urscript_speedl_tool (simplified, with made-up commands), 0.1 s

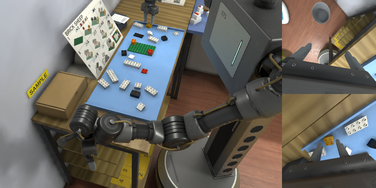R 81 874 1443, 0 100 0, 80 0 -61, 45. L -157 815 430, 0 100 0, -18 0 98, 110. Base. Camera 927, 2 75 67, 100 -3 0

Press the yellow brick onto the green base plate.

right: speedl(in_tool([-0.001, 0.003, 0.021, 0.00, 0.00, 0.00]), a=5)
right: rq_move(150)
left: speedl(in_tool([0.000, 0.000, 0.000, 0.00, 0.00, 0.00]), a=5)
left: rq_move(0)
set_base([0.000, 0.000, 0.00])
